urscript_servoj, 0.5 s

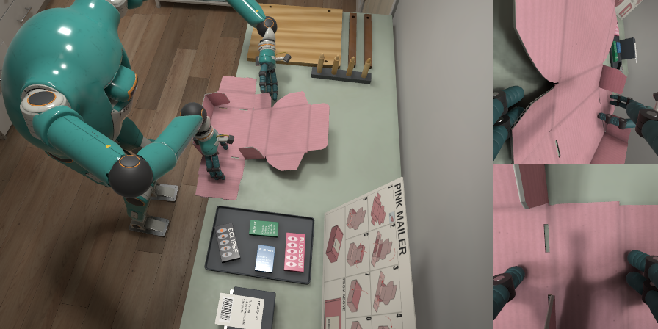R joints 108 58 -96 118 -111 68 -2, 477 -128 21, 27 -2 -96, 2 -100 3, 101, tips 0 -60 145, 12 58 147, -12 59 146. L joints 90 66 -89 77 -10 46 -117, 590 139 68, 13 -88 -46, -22 -48 85, 100, tips 0 59 146, 12 -58 147, -12 -58 147. Torso joints 423. Base. Camera 692 -752 1095, -11 50 -86, 99 16 -3
servoj([1.8797, 1.0106, -1.6841, 2.0603, -1.9308, 1.1866, -0.0280]) # right
rq_move(51) # right
set_thumb([0.000, -0.060, 0.145]) # right
set_index([0.012, 0.058, 0.147]) # right
set_middle([-0.012, 0.059, 0.146]) # right
servoj([1.5631, 1.1590, -1.5473, 1.3377, -0.1681, 0.8072, -2.0395]) # left
rq_move(53) # left
set_thumb([0.000, 0.059, 0.146]) # left
set_index([0.012, -0.058, 0.147]) # left
set_middle([-0.012, -0.058, 0.147]) # left
set_torso([0.423])
set_base([0.000, 0.000, 0.0000])

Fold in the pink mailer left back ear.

servoj([1.8622, 1.0085, -1.6918, 2.0499, -1.9447, 1.1669, -0.0323]) # right
rq_move(81) # right
set_thumb([0.000, -0.053, 0.147]) # right
set_middle([-0.012, 0.041, 0.149]) # right
servoj([1.7072, 1.1884, -1.6064, 1.5626, -0.2215, 0.6742, -1.7622]) # left
set_index([0.012, -0.058, 0.146]) # left
set_middle([-0.012, -0.057, 0.147]) # left
set_base([0.000, 0.000, -0.0001])
